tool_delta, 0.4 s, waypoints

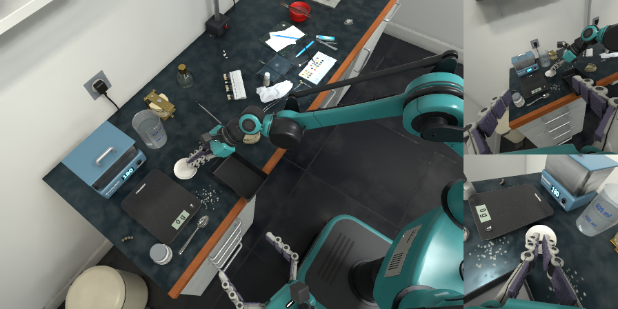R -160 819 397, -74 65 -18, -23 0 97, 8. L 3 638 88, -60 29 75, 79 5 62, 116. Camera 887, -4 89 46, 100 4 0

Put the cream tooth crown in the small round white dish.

R500500503500501500501 L500500500500500500500
